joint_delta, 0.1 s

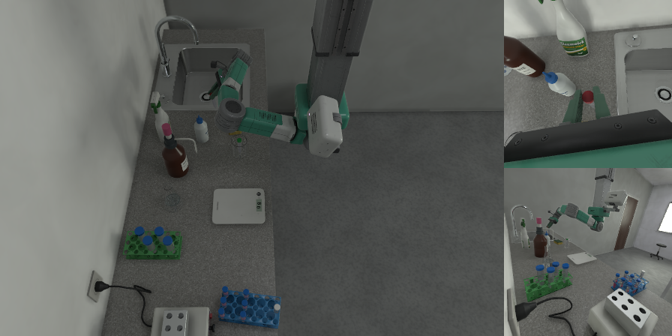R joints 81 109 89 113 -71 -103 66, -294 -437 1095, 15 -64 -75, -97 -23 -1, 20. Torso joints 96. Base. Camera 974 -267 2329, -57 1 -82, 1 100 0

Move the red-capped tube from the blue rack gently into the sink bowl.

R601467543401518522507494 T499 B500500500
